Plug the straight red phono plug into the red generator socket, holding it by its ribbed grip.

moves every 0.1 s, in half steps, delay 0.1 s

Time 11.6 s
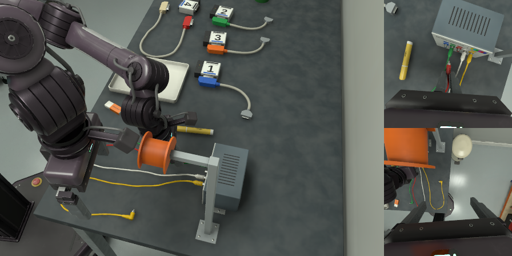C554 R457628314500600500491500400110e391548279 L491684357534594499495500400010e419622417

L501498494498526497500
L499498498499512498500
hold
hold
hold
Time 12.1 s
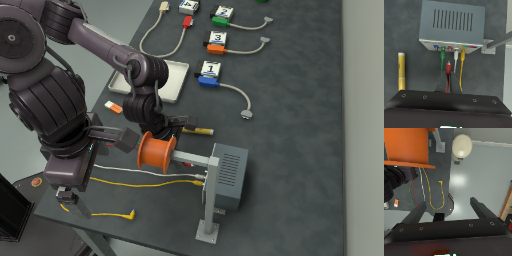C554 R457628314500600500491500400110e391548279 L492684355534593491475500403010e419622420

hold
hold
L498498501
hold
hold
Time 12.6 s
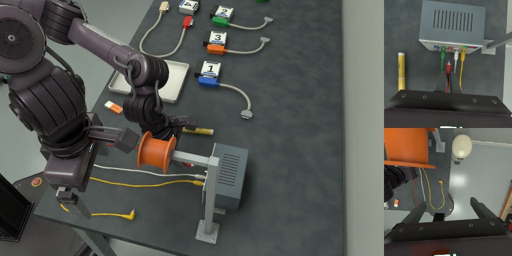C554 R457628314500600500491500400110e391548279 L492684355534594491476500403010e419622420

L497498502
hold
L504504502
L513512500502502499500
L516516498
L513516497500502497500
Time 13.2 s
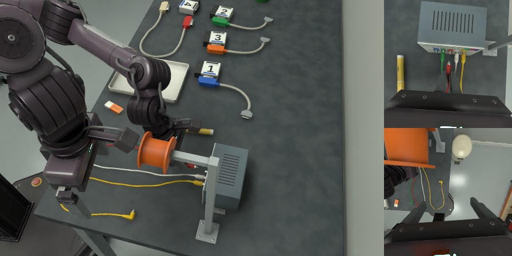C554 R457628314500600500491500400110e391548279 L495686354534594492475500403010e419620417

L510510500
L507502499499502498500
L503496500
hold
hold
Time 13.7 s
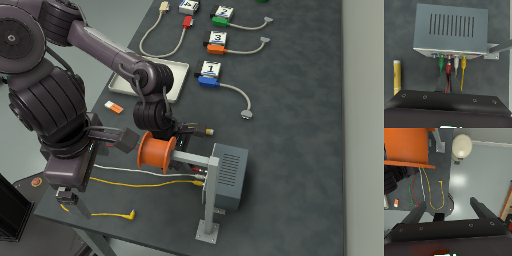C554 R457628314500600500491500400110e391548279 L498688354535593491474500404010e419620416

hold
hold
hold
L500498503
hold
L503498500
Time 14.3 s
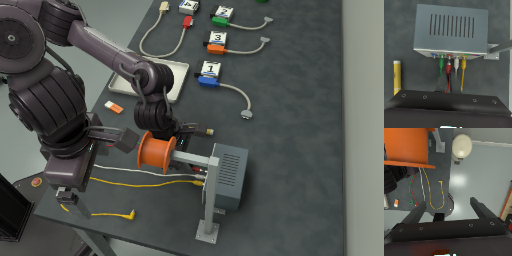C554 R457628314500600500491500400110e391548279 L498688354535593491474500404010e419620416

L506500501
L506498501
L506496501
L507496499
L508496501
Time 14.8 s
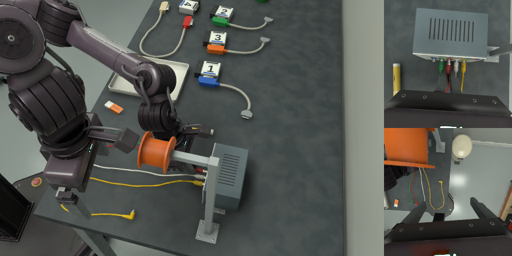C554 R457628314500600500491500400110e391548279 L500688353535593491474500404010e420617412

L510496500
L513494500
hold
hold
hold
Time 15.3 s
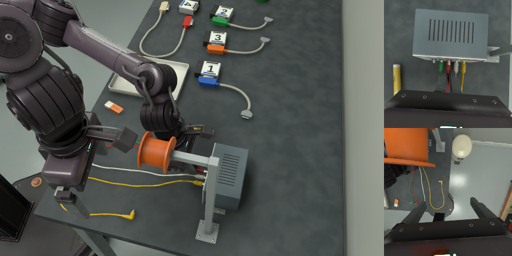C554 R457628314500600500491500400110e392548280 L500688353534594491473501404010e420615410

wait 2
L508496501
L506496501
L503498500
L501498502
hold
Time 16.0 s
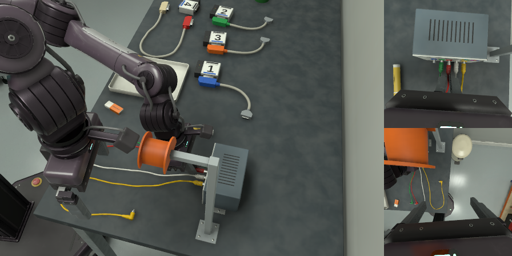C554 R457628314500600500491500400110e392548280 L500688353534594491474500404010e420616411

hold
L501498502499500498510
L501498502499500498503
L500498503
L495498504
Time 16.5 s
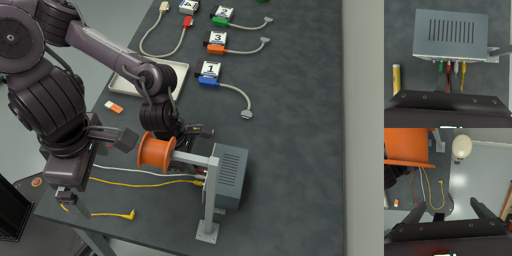C554 R457628314500600500491500400110e391548280 L501688353535593491474500404014e420617412

L489498506
hold
hold
hold
hold
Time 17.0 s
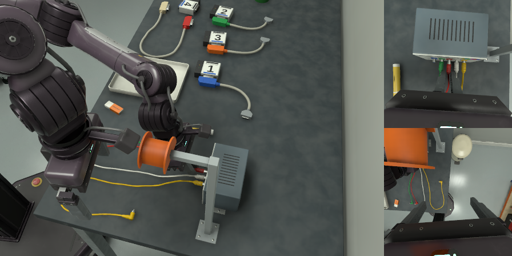C554 R458628314500600500491500400110e391548279 L500688353535593490473500404012e420618414

L495498504
hold
hold
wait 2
L495498504500498500495
hold
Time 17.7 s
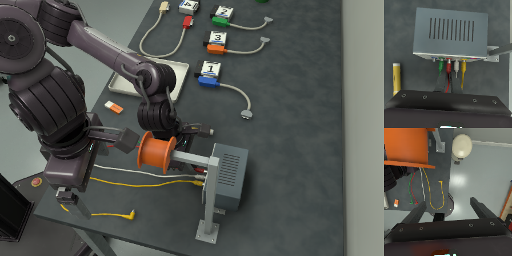C554 R457628314500600500491500400110e391548279 L500688353535593490473500404012e420618414

hold
hold
hold
hold
hold
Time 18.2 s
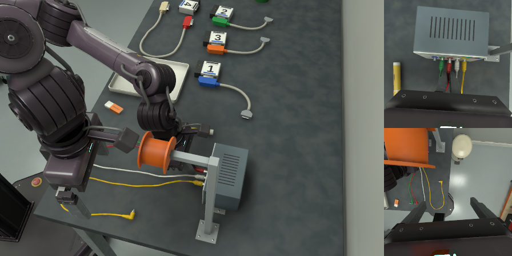C554 R457628314500600500491500400110e391548279 L499688354535593491474500403007e420618414

L497496502499500498497
hold
hold
L500496500500500500504
hold
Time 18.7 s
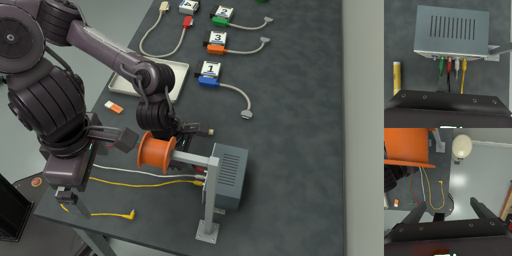C554 R457628314500600500491500400110e391548279 L499688354535593491474500403003e420619414

hold
L501496502
hold
hold
L497498502500500500500
hold
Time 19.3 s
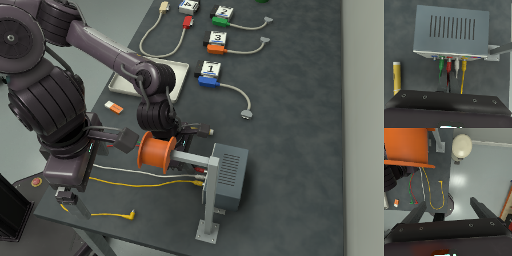C554 R457628314500600500491500400110e391548279 L499688354534593491474500403005e420618414

hold
hold
hold
L498498501
L503498500
L506498498
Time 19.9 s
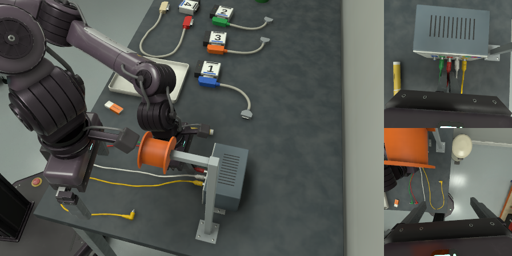C554 R457628314500600500491500400110e391548279 L499688354534594491474500403005e420618413

L509496498
L513496497
L516496498499500498497
hold
hold
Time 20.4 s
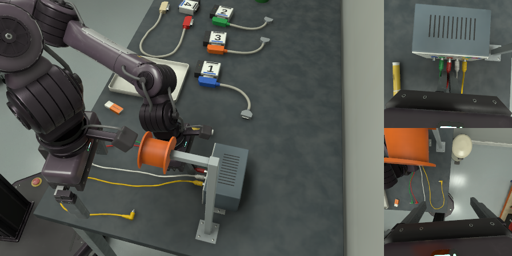C554 R457628315500600500491500400110e392548280 L499689354532594492474501404005e419616410

hold
L516492498498498494504
hold
hold
hold
